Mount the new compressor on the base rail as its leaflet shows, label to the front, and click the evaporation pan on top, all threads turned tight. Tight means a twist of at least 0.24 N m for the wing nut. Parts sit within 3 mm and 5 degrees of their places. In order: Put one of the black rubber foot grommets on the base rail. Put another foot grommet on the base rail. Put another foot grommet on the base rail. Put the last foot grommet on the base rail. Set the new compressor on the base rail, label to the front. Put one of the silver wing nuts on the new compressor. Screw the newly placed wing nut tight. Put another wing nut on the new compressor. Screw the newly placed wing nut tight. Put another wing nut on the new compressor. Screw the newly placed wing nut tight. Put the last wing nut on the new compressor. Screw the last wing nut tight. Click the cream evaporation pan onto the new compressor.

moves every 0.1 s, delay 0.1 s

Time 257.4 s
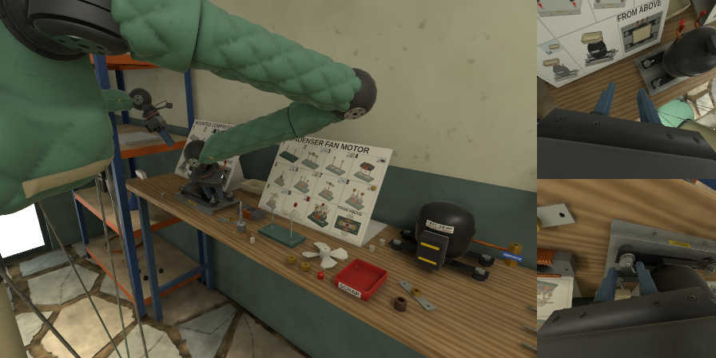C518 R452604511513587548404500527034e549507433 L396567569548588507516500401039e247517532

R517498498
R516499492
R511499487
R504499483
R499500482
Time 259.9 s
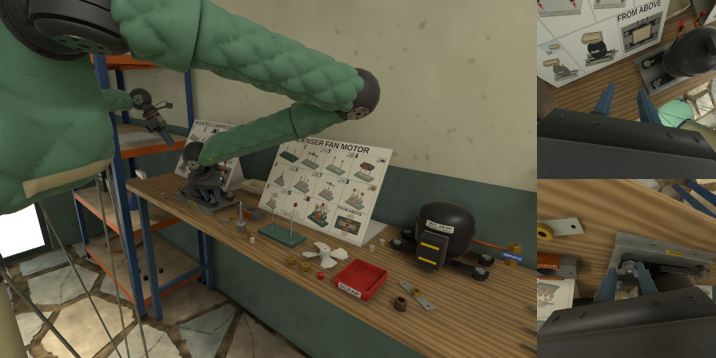C518 R449604505508587549401500516034e550505430 L396567569548588507516500401039e247517532

R500500502500484500500
R500499501500483500500
R499499501500483501500e505489495
R499499500500483501500e505497490
R500499500500486500500
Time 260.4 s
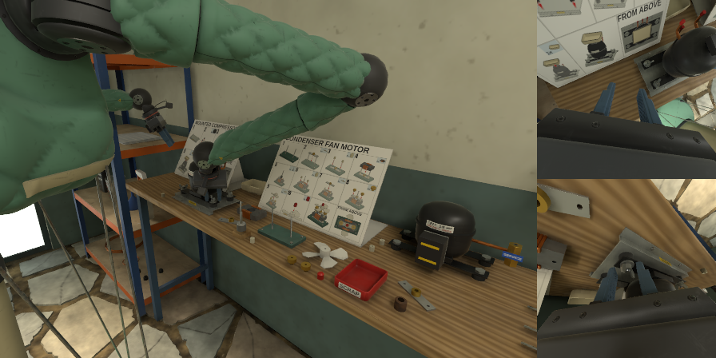C518 R449605506492587549401500484034e553500427 L395567569548588507516500401039e247517532

R500499500500489500500e503496497
R499499500501493500500
hold
hold
R500499499500500500466
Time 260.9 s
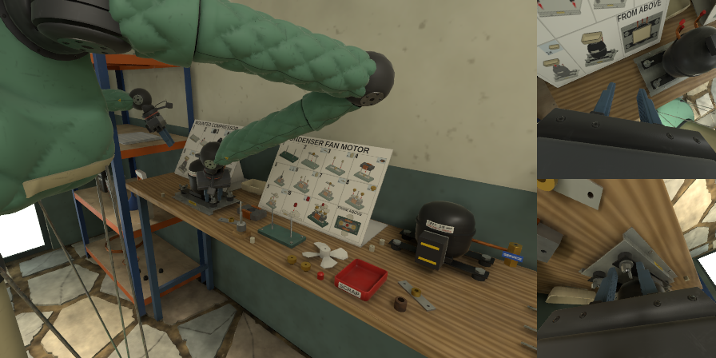C518 R449605506485587548404500470034e554499425 L395567569548588507516500401039e247517532

hold
hold
hold
R501498499500502500500
R501498499500507500500
